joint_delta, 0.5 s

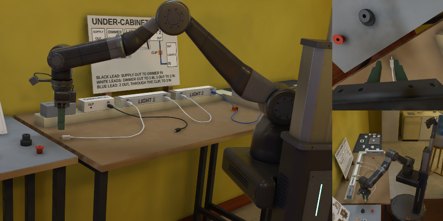R joints -79 63 43 0 73 -12, 260 669 55, 0 0 -100, 100 1 0, 29. Torso joints 460. Base. Camera -1132 701 487, 93 -26 -25, -24 -97 8

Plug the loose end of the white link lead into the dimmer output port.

R506498528500474498500 B500500500
